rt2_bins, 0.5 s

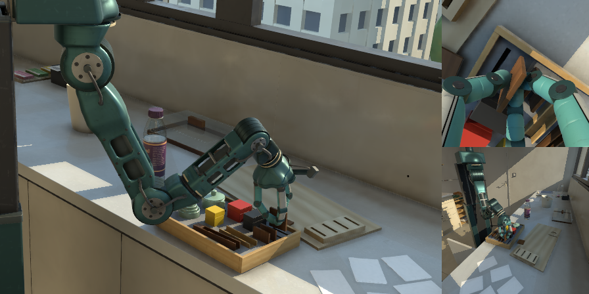R 523 -40 948, 13 -6 -99, -87 -49 -9, 2, tips 0 -14 152, 6 4 152, -6 3 150. Base. Camera -145 -1353 1663, 34 87 -35, 94 -34 7

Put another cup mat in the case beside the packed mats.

0 128 128 118 128 128 128 255 128 128 128 128 128 128 128 127 127 128 128 128
